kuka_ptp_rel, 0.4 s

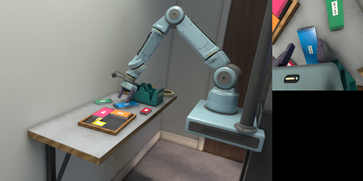R joints 9 46 24 114 -126 -10 -103, 569 151 850, 24 43 -87, 87 -49 0, 69. Torso joints 517. Camera 1 1165 1229, 41 -87 -28, -89 -45 9

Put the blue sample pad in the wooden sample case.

PTP_REL {A1 1.72, A2 2.88, A3 2.71, A4 0.14, A5 -0.45, A6 3.71, A7 -2.98}
